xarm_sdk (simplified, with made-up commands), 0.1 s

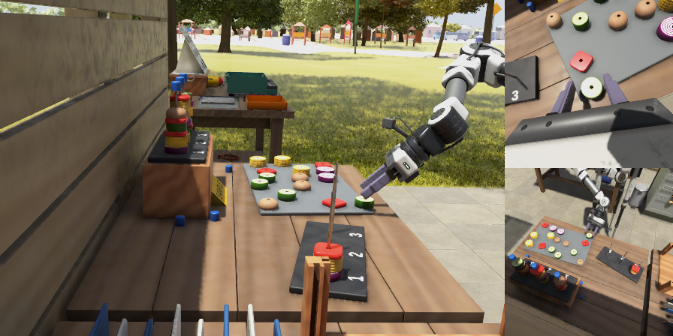R 707 -205 53, 61 -36 -71, -51 -86 0, 53. Base. Camera 1359 780 403, -34 -90 -26, -94 34 3
arm.set_servo_cartesian([706.9, -205.3, 52.6, 179.7, -44.9, -30.5])
arm.set_gripper_position(408)
base.move(0.0, 0.0, 0.0)

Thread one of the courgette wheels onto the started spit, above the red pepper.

arm.set_servo_cartesian([705.5, -206.4, 48.4, 179.7, -44.9, -30.5])
base.move(-0.1, 0.1, 0.0)
